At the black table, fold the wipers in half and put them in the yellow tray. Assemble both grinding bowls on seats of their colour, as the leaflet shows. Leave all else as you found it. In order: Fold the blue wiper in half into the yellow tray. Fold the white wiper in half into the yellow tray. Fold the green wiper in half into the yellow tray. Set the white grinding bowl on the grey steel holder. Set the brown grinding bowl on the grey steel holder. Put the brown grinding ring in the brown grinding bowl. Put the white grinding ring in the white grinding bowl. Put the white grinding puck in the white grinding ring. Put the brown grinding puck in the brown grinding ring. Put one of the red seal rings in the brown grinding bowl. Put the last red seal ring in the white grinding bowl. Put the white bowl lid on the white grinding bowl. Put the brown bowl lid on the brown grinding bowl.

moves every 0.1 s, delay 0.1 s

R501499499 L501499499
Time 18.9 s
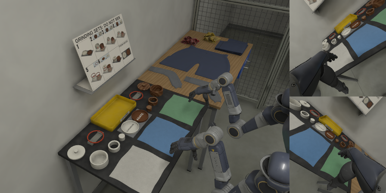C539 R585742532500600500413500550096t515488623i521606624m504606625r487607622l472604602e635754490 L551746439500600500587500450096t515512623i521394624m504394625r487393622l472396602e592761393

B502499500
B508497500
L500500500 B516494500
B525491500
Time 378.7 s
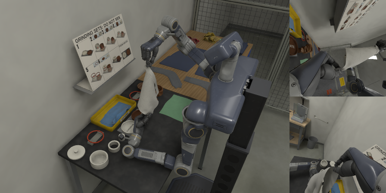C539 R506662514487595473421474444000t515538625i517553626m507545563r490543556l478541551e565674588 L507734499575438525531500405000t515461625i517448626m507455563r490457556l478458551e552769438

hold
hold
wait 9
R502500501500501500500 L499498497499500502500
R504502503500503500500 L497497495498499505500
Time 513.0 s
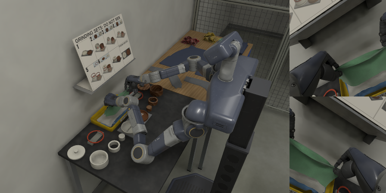C539 R469750578455589506422457545000t515534624i517549625m507545562r490543556l478542551e584712598 L446749538472589535578543455000t514464625i517450625m506455563r490457556l478458551e499741435

R486502508 L486503507502500502500
R486502508501500502500 L487502508
R487502508 L487502508e493492509
R487503508e489498496 L486503508500499501500e494492509
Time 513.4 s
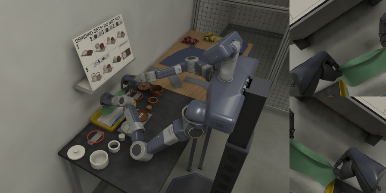C539 R462751582453588507422455544000t515534624i517549625m507545562r490543556l478542551e581713597 L440751542471588537577545455000t514464625i517450625m506455563r490457556l478458551e498739438

R486503508500500501500e488498495 L486504507e496494509
R486504508e488500494 L486504507501500501500e497495509
R487505507501500501500e488501494 L487505507e497495510
R487505508 L487505507501500501500e497494511
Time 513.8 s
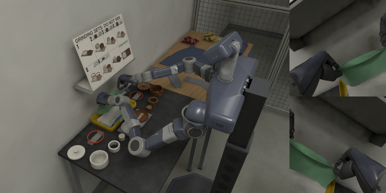C539 R455753586452588507423454544000t515534624i517549625m507545562r490543556l478542551e576712595 L433753546470588537577545456000t514464625i517450625m506455563r490457556l478458551e496736442

R487505508 L487505508
R488506507 L488507507
R489507506 L489507506500500501500
R490507506500500501500 L490507505
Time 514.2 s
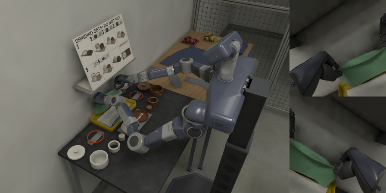C539 R449756590452587508423454544000t515534624i517549625m507545562r490543556l478542551e571713592 L427756550469587538577546456000t514464625i517450625m506455563r490457556l478458551e494734446

R492507505 L492507504
R495506503 L494506503
R497504502 L497504502
L499501500
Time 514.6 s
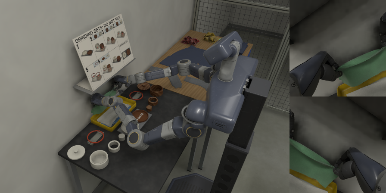C539 R445759592451587508423453544000t515534624i517549625m507545562r490543556l478542551e568714589 L423759552469587538577547456000t514464625i517450625m506455563r490457556l478458551e494733450

hold
L501499499
hold
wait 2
R501502499 L502501500
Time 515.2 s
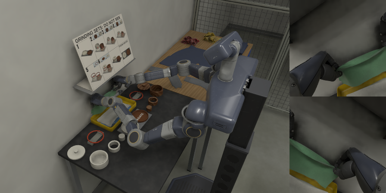C539 R445760592451587508423453544000t515534624i517549625m507545562r490543556l478542551e567714589 L422760552469587538577547456000t514464625i517450625m506455563r490457556l478458551e494733450

R502504499 L502503500
R503505499 L502505500
R503505499 L503506499
R504505498 L504506498
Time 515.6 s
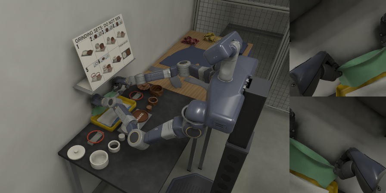C539 R445762592451587508423453544000t515534624i517549625m507545562r490543556l478542551e568716588 L422762552469587538577547456000t514464625i517450625m506455563r490457556l478458551e495733451

R505506497 L505505497
R506505497 L506505497
R507505496500500499500 L506505496500500499500
R507505495 L506505496
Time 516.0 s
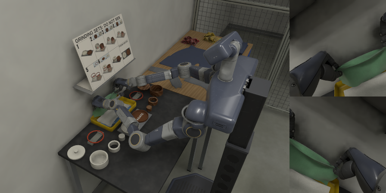C539 R447765592451587508423453544000t515534624i517549625m507545562r490543556l478542551e569718588 L424765552469587538577547456000t514464625i517450625m506455563r490457556l478458551e496736450

R507505495499500499500e501500501 L506505496500500499500
R507505496e502498502 L507505496499500498500
R507504496500500498500e501500501 L507504496
R507505496500500498500e501502500 L507504496499500499500
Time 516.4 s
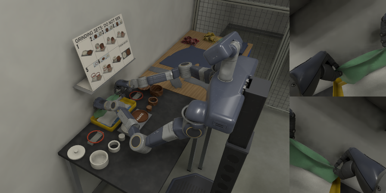C539 R450767590453588507423455544000t515534624i517549625m507545562r490543556l478542551e571719589 L427767550471588537578544456000t514464625i517450625m506455563r490457556l478458551e497738448

R507504496499500498500 L507505496499500498500
R507504496499500498500 L506504496
R507504496499500498500 L506504496499500499500
R508505495499500498500 L507504496499500498500e499498498
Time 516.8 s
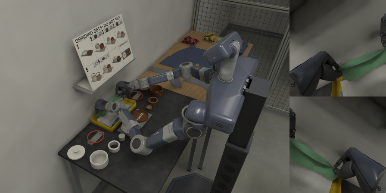C539 R452770588456589506421458545000t515534624i517549625m507545562r490543556l478542551e572719590 L429770549473589536579542455000t514464625i517450625m506455563r490457556l478458551e498739447

R507505496499500498500 L507504496499500498500
R507505496499500498500 L506504496499500498500
R507505496499500498500 L506506496499500498500
R507504496499500499500 L506505496499500498500
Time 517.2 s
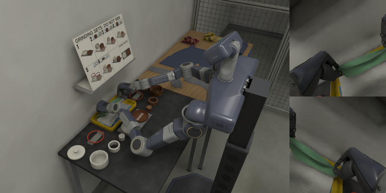C539 R455772586458591504420461546000t515534624i517549625m507545562r490543556l478542551e573720590 L432772547475591534580539455000t514464625i517450625m506455563r490457556l478458551e498740445

R507505496499500499500 L506504496499500498500
R507505496499500498500 L506504496499500498500
R506505496499500498500 L506505496499500498500
R506504496499500498500 L506505497499500498500
